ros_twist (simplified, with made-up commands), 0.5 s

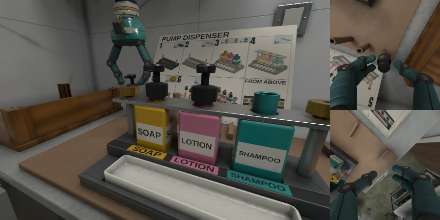R 456 -288 186, 1 0 -100, 41 -91 0, 33, tips 0 -26 145, 12 24 146, -12 24 147. L 619 127 123, 0 -1 -100, 4 100 -1, 41, tips 0 30 146, 12 -28 147, -12 -28 147. Base. Head 4 17. Camera 201 6 167, 95 6 -30, 6 -100 0

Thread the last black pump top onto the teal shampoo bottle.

right_twist: {linear: {x: 0.000, y: 0.000, z: 0.000}, angular: {x: 0.00, y: 0.00, z: 0.00}}
right_gripper: {position: 0.033}
right_thumb: {thumb_x: 0.000, thumb_y: 0.000, thumb_z: 0.000}
right_index: {index_x: 0.000, index_y: 0.000, index_z: 0.000}
right_middle: {middle_x: 0.000, middle_y: 0.000, middle_z: 0.000}
left_twist: {linear: {x: 0.000, y: 0.001, z: -0.023}, angular: {x: 0.00, y: 0.00, z: -0.01}}
left_gripper: {position: 0.036}
left_thumb: {thumb_x: 0.000, thumb_y: -0.010, thumb_z: 0.000}
left_index: {index_x: 0.000, index_y: 0.008, index_z: 0.000}
left_middle: {middle_x: 0.000, middle_y: 0.008, middle_z: 0.000}
cmd_vel: {linear: {x: 0.000, y: 0.000}, angular: {z: 0.000}}
head: {pan: 0.00, tilt: 0.00}
